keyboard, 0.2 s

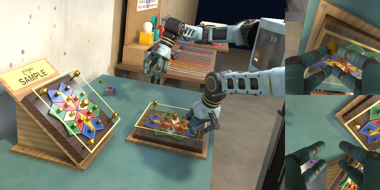R 73 349 1168, -35 91 -24, 57 0 -82, 21, tips 19 -19 131, 19 18 131, -19 19 131, -19 -19 131. L 235 436 879, -7 90 42, -99 0 -17, 11, tips 18 13 130, 19 -14 130, -19 -6 127, -19 4 127. Base. Camera 522, 4 36 93, 99 -10 0

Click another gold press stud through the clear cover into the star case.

R> x1 L> f2 x11 thumb 0 -2 -2 index 0 2 -4 middle 0 2 -3 ring 0 -2 -3
